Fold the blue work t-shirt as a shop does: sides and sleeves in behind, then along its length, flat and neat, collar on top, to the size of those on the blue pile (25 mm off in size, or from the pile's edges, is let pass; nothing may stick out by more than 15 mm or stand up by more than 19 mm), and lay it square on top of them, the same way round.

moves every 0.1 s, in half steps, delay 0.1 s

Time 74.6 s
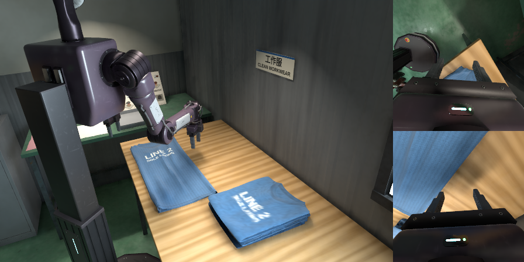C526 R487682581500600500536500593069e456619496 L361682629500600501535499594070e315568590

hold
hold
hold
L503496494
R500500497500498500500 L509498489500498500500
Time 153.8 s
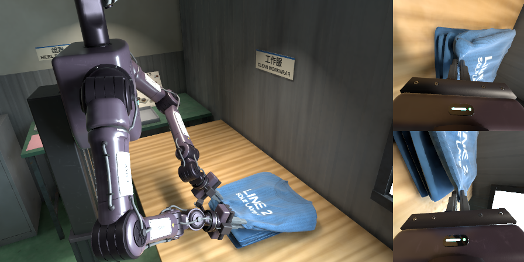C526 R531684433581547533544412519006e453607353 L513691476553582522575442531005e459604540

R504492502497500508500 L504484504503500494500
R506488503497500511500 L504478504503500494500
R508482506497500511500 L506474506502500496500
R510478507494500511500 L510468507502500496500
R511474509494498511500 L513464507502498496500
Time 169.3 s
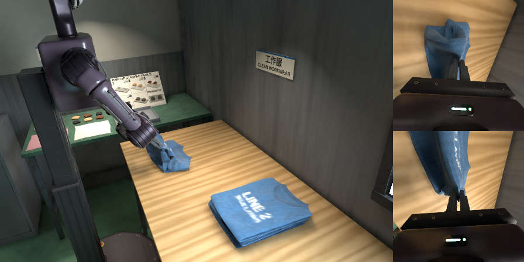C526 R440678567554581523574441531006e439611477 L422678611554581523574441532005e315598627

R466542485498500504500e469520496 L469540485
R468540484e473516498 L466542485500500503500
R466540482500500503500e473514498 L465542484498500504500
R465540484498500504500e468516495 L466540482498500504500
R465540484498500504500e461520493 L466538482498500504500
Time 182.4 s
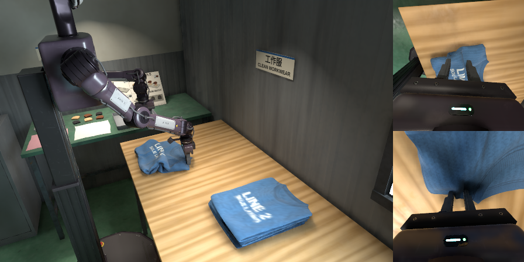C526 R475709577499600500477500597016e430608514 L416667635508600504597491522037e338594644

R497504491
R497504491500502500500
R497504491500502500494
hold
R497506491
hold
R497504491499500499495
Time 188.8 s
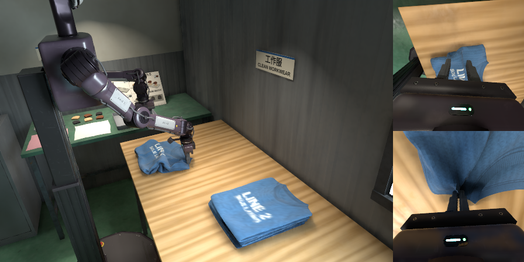C526 R475709577499600501477499597004e430609514 L416667635508600504597491522037e338594644

hold
R497504491499500499500
hold
hold
hold
R497494494
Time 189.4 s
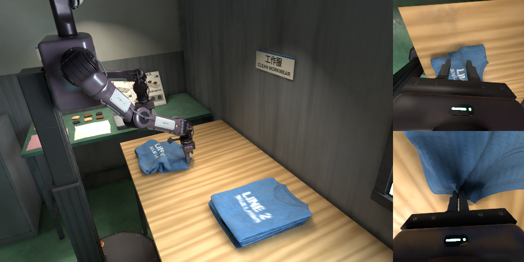C526 R475709577500600501477499597003e429609513 L416667635508600504597491522037e338594644

R496488490
R495480489500502500500
R495472489500504500500
R493464490500504500500
R492460491500504500500
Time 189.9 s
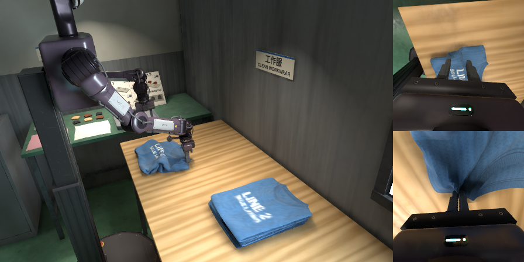C526 R474704576500600500479500598003e426613507 L416667634508600504597491522037e338594644

R490456487500506500500
R488454481500508500500
R482452476499512501500
R479452473499514501500
R475452471500512500500
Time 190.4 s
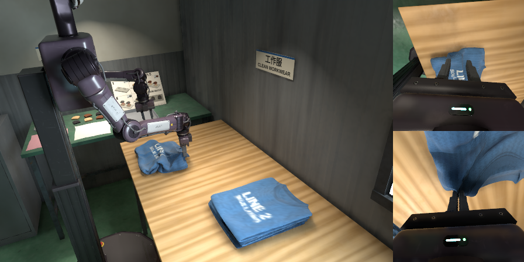C526 R470692572500600500487500599003e417619500 L416667635508600504597492522037e338594644

R470454468499512499500
R468456464499514499500
R465458461500514500500
R464462460500514503500
R464464460499514501500
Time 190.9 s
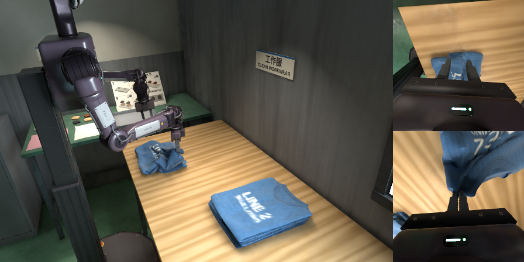C526 R462679562500600500500500600003e404623492 L416667635508600504597491522037e338594644

R464466460500512500500
R464468460500512500500
R466472458500514500500
R467474460500514500500
R468476458500514500500
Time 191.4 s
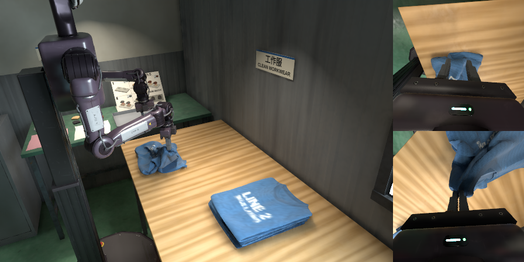C526 R452670552500600500513500599003e392624483 L416667635508600504597492522037e338594644

R468476458500512497500
R467478457502512496500
R467478454501514499500e461492465
R467480454501514499500e458490468
R467480454501514499500
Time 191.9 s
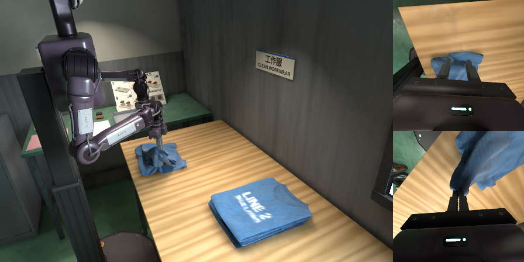C526 R444665541503600501524498597003e384622474 L416667635508600504597492522037e339594644

R467482451500514497500
R466484450502512496500
R466486450503512497500
R469488453501512499500
R471490456501512499500
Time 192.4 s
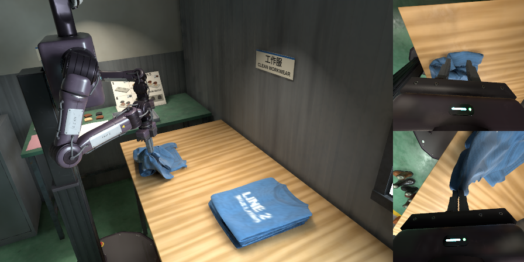C526 R434659527506600503537495593003e372615457 L416667634508600504597492522037e339594644

R474492461501510499500
R478494468501508499500
R484496471500506497500
R485498476499506499500
R488498481500504500500
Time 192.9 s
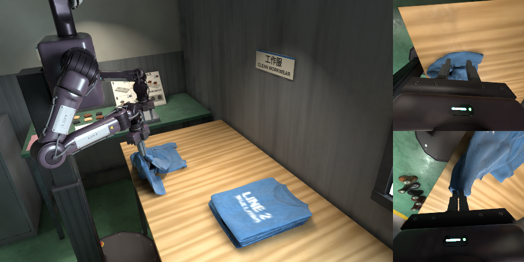C526 R428658518508600503544494590003e368608446 L416667635508600504597491522037e339594644

hold
hold
hold
hold
hold
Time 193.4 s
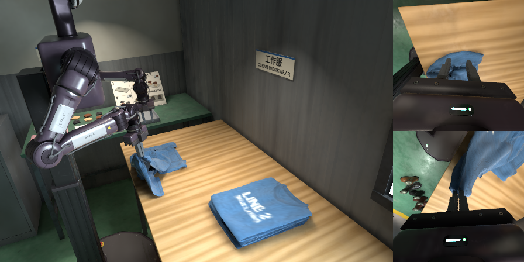C526 R427658517508600503545494589003e367607445 L416667635508600504597491522037e339594644

hold
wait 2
L506498494500504500500
L514498489500506500500e520498506
L522500485500510500500e529494511
L529500481500514503500e539494512
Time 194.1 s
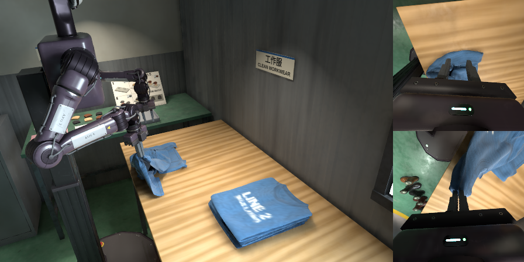C526 R427658517508600503545494589003e367607445 L418667633508600504598492519037e342594645

L535500472500518503500e549496511
L540500470500520503500e555496508
L545504466500524503500e564498506
L549506461500526503500e569500500
L552506459500528503500e569502494
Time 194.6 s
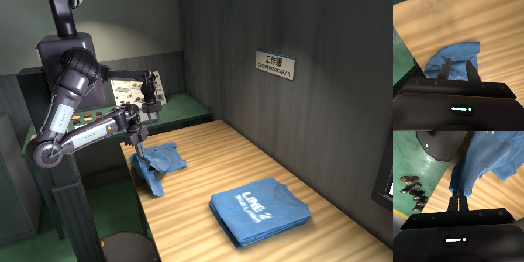C526 R427658517508600503545494589003e367607445 L429669626505600502600495499037e359593647

L550508457500528503500e570500489
L546510456500528503500e570496489
L545512454500528503500e568490490
L543512456500528503500e568486487
L541512456500528503500e565482484
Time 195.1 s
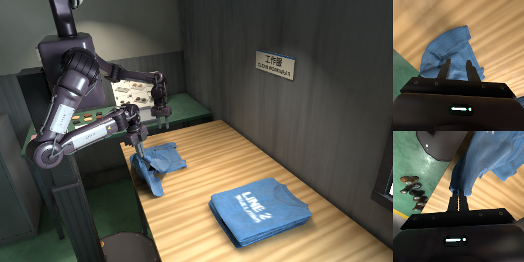C526 R427658517508600503545494589003e367607445 L443672614502600501596498472037e378591643

L536514454500528503500e564480483
L535514453499528501500e564480480
L535516450499530501500e560486473
L534520446500530500500e553498463
L534524443500528500500
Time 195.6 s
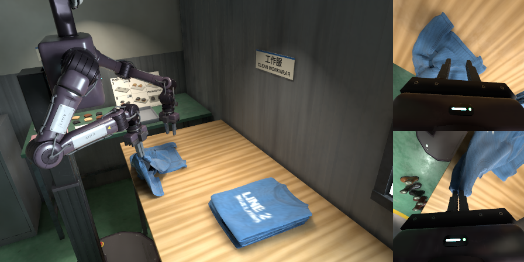C526 R427658517508600503545494589003e367607445 L454677601500600500584500446037e395587636

L532528441501528499500
L532530441501528499500
L530534441499528499500
L525536445499528499500
L522536451500528500500
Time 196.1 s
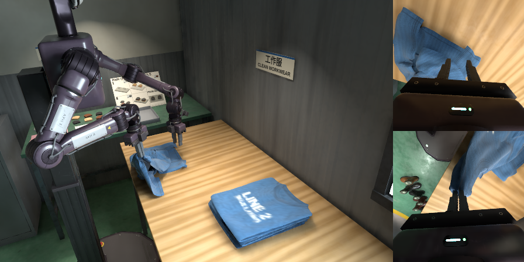C526 R427658517508600503545494589003e367607445 L463686585500600500567500426037e406590621

L518536458501528499500
L514538465500528497500
L508540473499520499500
L505538479500512500500
R497498500 L502536484500508500500
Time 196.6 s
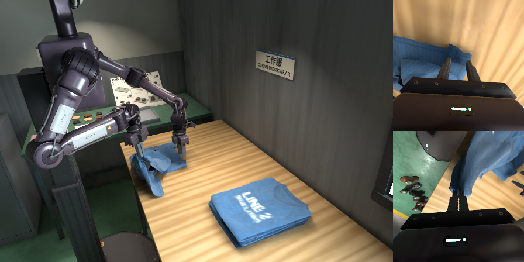C526 R427658517508600503545494589003e367607445 L468697575500600500548500412037e412593607

L500534489499506499500
L499528493500504497500
L500524494501504499500
L497518497
L497512500500502500500
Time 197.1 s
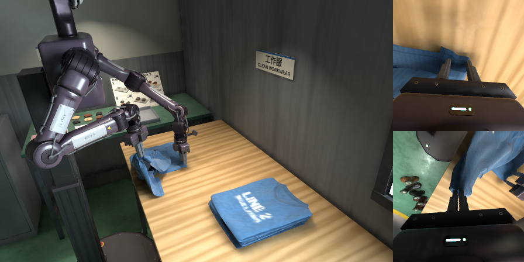C526 R427658517508600503545494589003e367607445 L469706572500600500543500410037e412595599

L497506500499502499497
hold
hold
L499498501500500500496
hold
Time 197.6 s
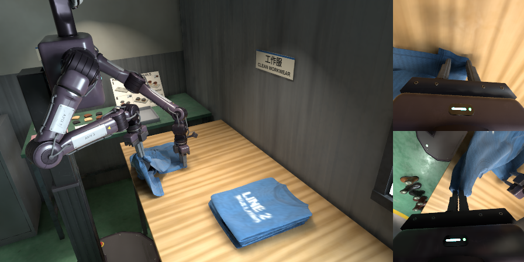C526 R427658517508600503545494589003e367607445 L468707572500600500542500409033e412595598

L499498501500500500503
hold
hold
hold
hold
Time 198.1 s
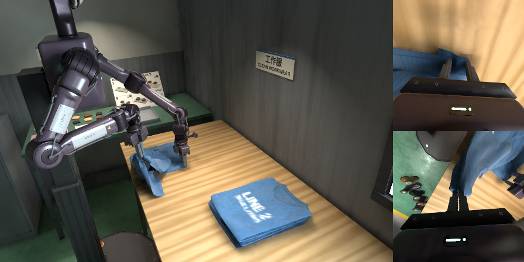C526 R428658517508600503545494589003e367607445 L469707572500600500542500409036e412595598

hold
L494498503
hold
hold
hold
hold
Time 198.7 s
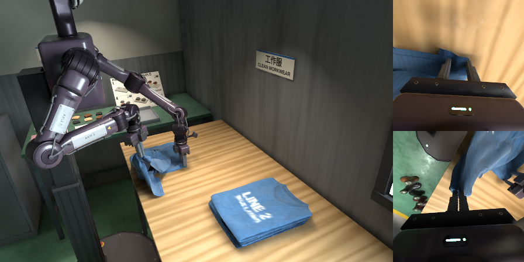C526 R428658517508600503545494589003e367607445 L468707573500600500542500409036e412595599

hold
L497500500
hold
hold
L497500503
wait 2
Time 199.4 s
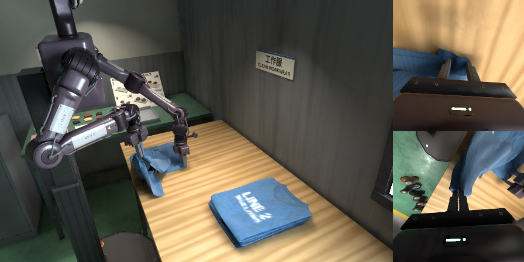C526 R428658517508600503545494589003e367607445 L468708573500600500542500409036e412595598

hold
L497500500
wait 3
L497500500
hold
hold
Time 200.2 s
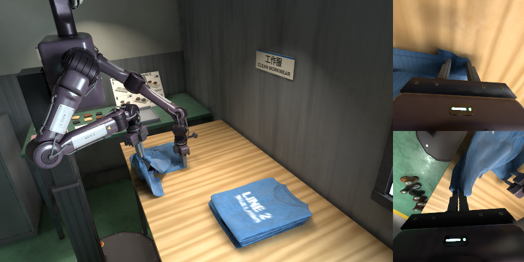C526 R428658517508600503545494589003e367607445 L468708572500600500542500409036e412595598

L499498501500500500492
L499500501
hold
hold
L496500501500500500494
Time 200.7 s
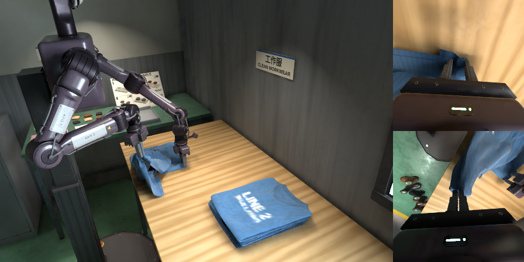C526 R428658516508600503545494589003e367607445 L468708573500600500542500409028e412595597

L496500501
L496500498500500500494
hold
L497500500500500500495
hold
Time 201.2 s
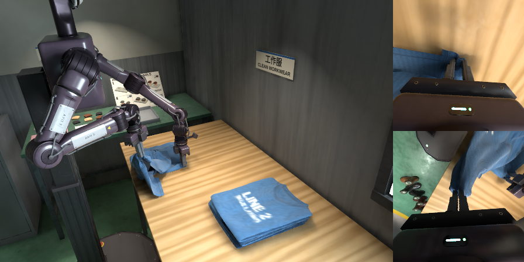C526 R427658517508600503545494589003e367607445 L468709573500600500542500409012e412595596

L497500500499500499494
L496500501499500499494
L497500503
hold
hold
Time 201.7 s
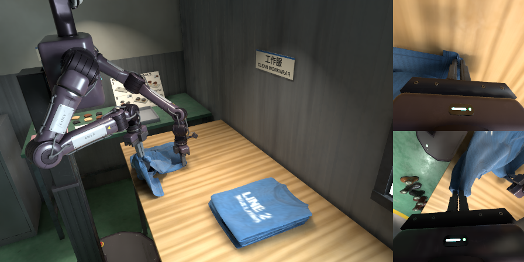C526 R427658516508600503545494589003e367607445 L468708572500600499542499409006e412596597

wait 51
L496500501500500500497
hold
hold
hold
hold
hold
hold
R504498502501502499500 L497500503501498499500
R511494503502500496500
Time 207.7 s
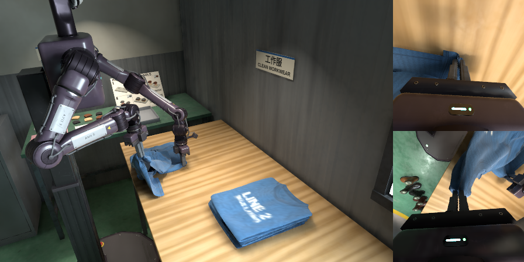C526 R428658517508600503545494589003e366607445 L468708572500600500542499409005e412596597

R521490505503500492500 L497498503
R531488506504500490500 L497494503
R538484508505500487500 L500492503501498499500
R542478509506498486500 L501490504
R547476508506498486500 L501486504500498497500
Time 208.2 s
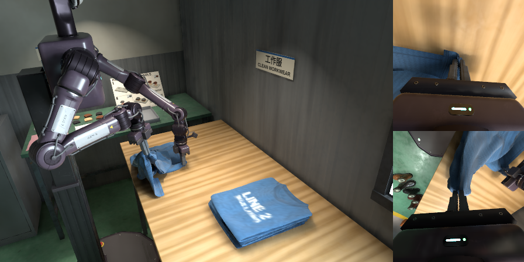C526 R436654518517598507544487589003e370609446 L469707573501600501543500410005e412595599

R548474510506500483500 L501484504502498496500
R546472511506498483500 L501484507
R545470509507498485500 L503482506500498497500
R545470509507500485500 L503482506
R545468509506498483500 L501482507501498499500
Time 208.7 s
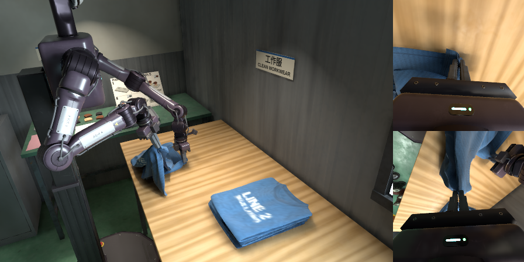C526 R450647520530594513540475588003e375612447 L470703574504600502545500411005e412594605

R544466508505496482500 L503480506502498496500
R545464509505496482500 L505478509503498494500
R545462509503494480500 L510476510503496492500
R545456509502492479500 L513474510503494489500
R545452512502492476500 L515472513503494489500
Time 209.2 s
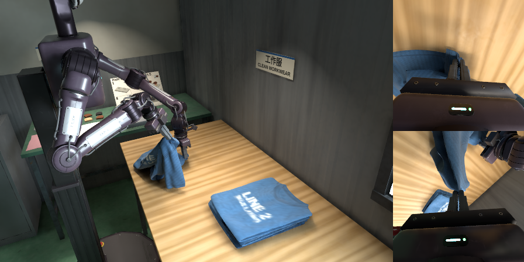C526 R464637523546587518530465589003e384613446 L472698576509599504548499412005e410592611

R545450512502492476500 L517468515503496489500
R545446512500490477500 L519466517505496487500
R544444514502490479500 L521464519505494487500
R542444515502492476500 L522462520503494489500
R541444516502492476500 L524460522503494489500
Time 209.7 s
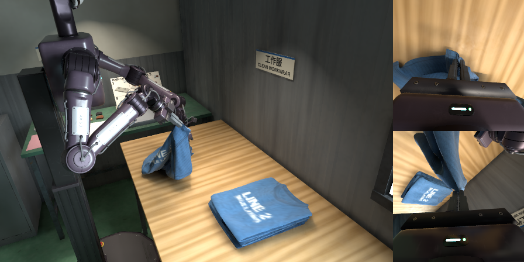C526 R477623526561575524515459590003e397613443 L478689581520598508552497414005e410589618

R542444512500492477500 L525458523505494487500
R539446512503492477500 L526456522505496487500
R537448512502490476500 L525456523503496489500
R535452511499490476500 L524456522503494489500
R534458509496490479500e560472479 L522454526503492486500
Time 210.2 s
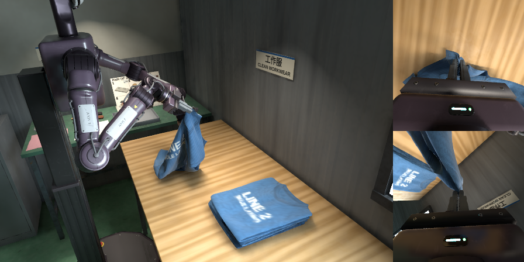C526 R489609530574560530498457590003e411608438 L486677587530594513555494417005e409584623

R534462509492488480500e551476490 L522452526500492486500
R531466509483486480500e538490505 L523450527499488484500
R527466510476484481500e532502519 L526446530498486483500
R525466509475484482500e532506525 L525444534495486483500
R525468506475486482500e532502522 L526440536495484483500
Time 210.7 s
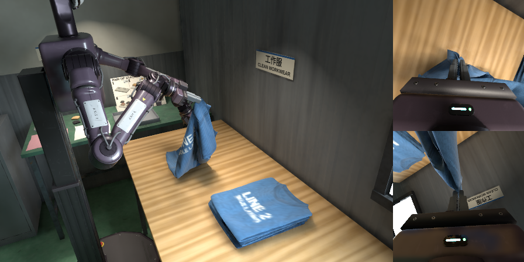C526 R499599532581550532479473594003e422605439 L494663595542589516562485423005e406580631

R522470506474486481500e532496516 L529436536496484482500
R522470506474484481500e534490512 L529434536498486483500
R524470505475484482500e537484509 L527434540496484484500
R524470505475486482500e538478505 L526432542495484483500
R524474505472486482500e537472498 L522432543496486482500
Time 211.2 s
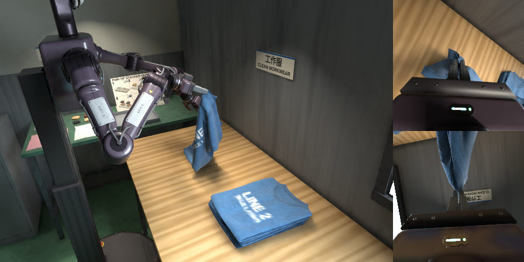C526 R506591534584544532463502593003e431602441 L502645605553582520569471434005e403575637

R522474506474484481500e534468492 L520434544496484482500
R522476506475484482500e534462487 L519432546496484482500
R521478505475484482500e534458487 L516434546496484482500
R524480505474484481500 L510438545495486483500
R524484505474484481500 L506440544495486483500
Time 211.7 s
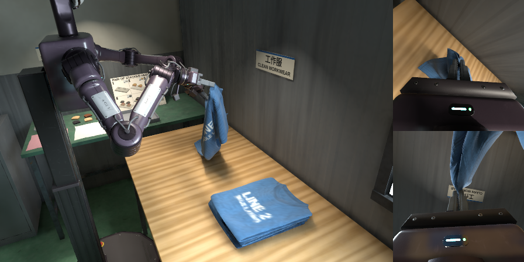C526 R514585535586538534453532583003e440591437 L508628617563573525572456446005e398570643

R524486505473486484500 L500440544495484483500
R524488505472486485500 L496444545493484481500
R524492505471486487500 L492448544488484481500
R525492503469486488500 L491450545483484480500
R525492503469486488500 L488454545483486480500
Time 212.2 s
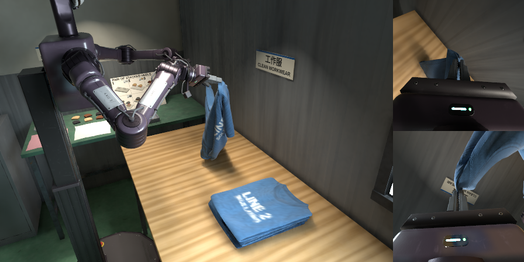C526 R522582537586535536449559563003e445585436 L508612630571564530570440461005e390568649

R527494505469486488500 L486452546483486480500
R528494503468486489500 L483452549482484481500
R527494502468486489500 L481454549482484481500
R527496502469488488500 L479454550483486480500e460490516
R527496502469488488500 L478454552483486480500e460486516
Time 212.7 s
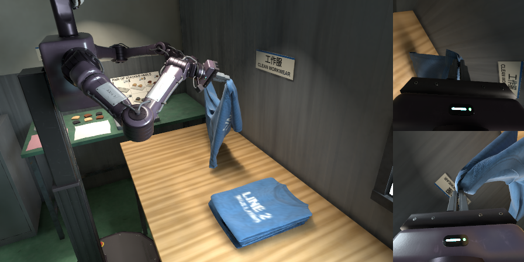C526 R531581538585537537450579535003e450581439 L505600643578555530562423482005e378566655

R527494502468486489500 L475456552482484481500
R528496501468486489500 L472458552482484481500
R530496502469486488500 L469460554483486480500
R528496501471488489500 L468462553483486480500
R524496499475490491500 L469466546485486484500
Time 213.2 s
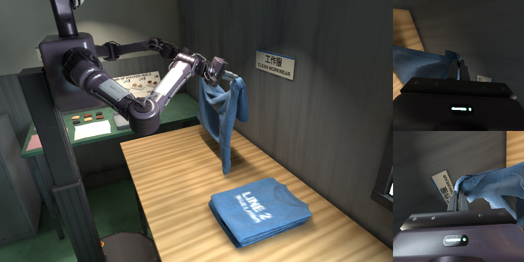C526 R539581539584539536457590503003e455577443 L498589659582546533547412504005e364563659

R520498500478490491500 L472472538488490487500
R516498499483492494500 L478480526493492490500
R510498496489496497500 L484484518495494491500
R504498496494498497500 L491492508
hold
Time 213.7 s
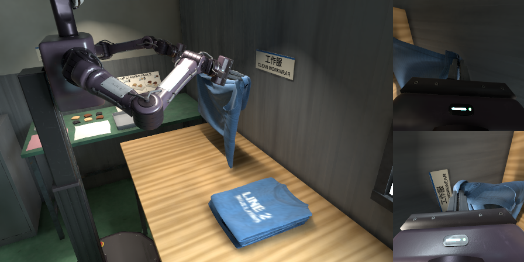C526 R544581539584541535462591485003e456575444 L492583667584540536537408516005e358562660

R497498497
hold
hold
hold
R496498498
